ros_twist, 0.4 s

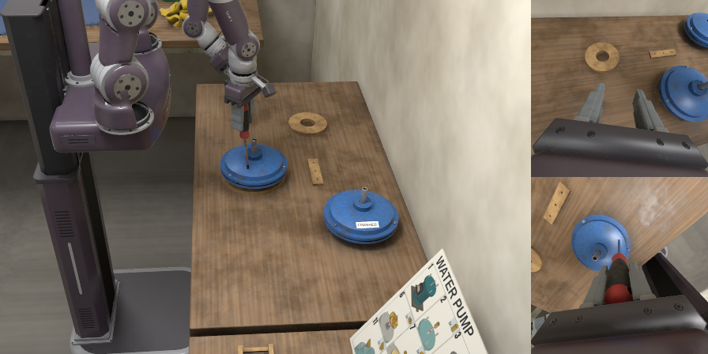R 336 -57 221, -1 4 -100, -60 -80 -3, 33. L 368 250 170, 68 -25 -69, -34 -94 0, 48. Base. Camera 261 -1403 1080, 8 79 -61, 100 -9 2

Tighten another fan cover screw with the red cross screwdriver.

right_twist: {linear: {x: -0.005, y: 0.003, z: 0.002}, angular: {x: 0.11, y: 0.11, z: -1.67}}
right_gripper: {position: 0.001}
left_twist: {linear: {x: 0.000, y: 0.000, z: 0.000}, angular: {x: 0.00, y: 0.00, z: 0.00}}
left_gripper: {position: 0.048}
cmd_vel: {linear: {x: 0.000, y: 0.000}, angular: {z: 0.000}}
